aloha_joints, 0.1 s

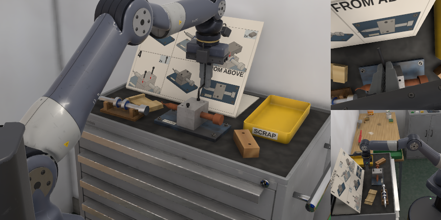R joints 45 57 31 1 89 -11, 514 -446 108, 5 -2 -100, -56 -83 -1, 4. Torso joints 531. Base. Camera -567 -170 526, 90 -13 -42, -14 -99 2
[0.785, 0.990, 0.550, 0.024, 1.552, -0.196, 0.04, 0.531, 0.000, 0.000, 0.000]

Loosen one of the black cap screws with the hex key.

[0.785, 0.990, 0.555, 0.024, 1.549, -0.204, 0.00, 0.531, 0.000, 0.000, 0.000]
